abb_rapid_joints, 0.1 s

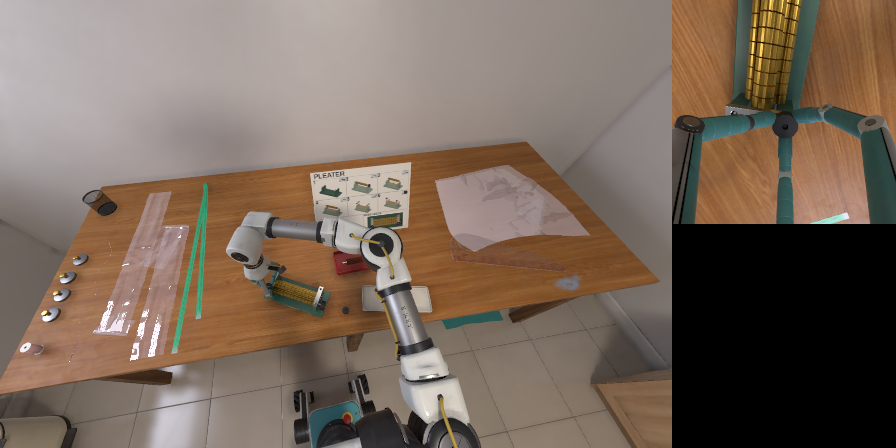R joints 111 3 -102 73 -74 83 119, 545 154 895, 1 1 -100, -62 78 0, 19, tips 0 -15 198, 16 7 198, -12 9 198. Torso joints 250. Camera 164 -16 1763, 57 -12 -82, -20 -98 0
MoveAbsJ [110.9,2.6,-102.0,72.5,-74.1,82.9,119.1], vmax, fine, tool0;
g_MoveTo 19.1;
Set_thumb [0.0,-15.4,197.8];
Set_index [15.8,7.0,198.3];
Set_middle [-12.4,8.8,198.1];
Set_torso [250.0];

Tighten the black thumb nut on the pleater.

MoveAbsJ [112.3,2.4,-104.1,72.9,-72.3,81.6,148.7], vmax, fine, tool0;
g_MoveTo 20.3;
Set_thumb [0.0,8.6,188.7];
Set_index [-17.4,-10.9,182.3];
Set_middle [18.3,-9.8,183.1];
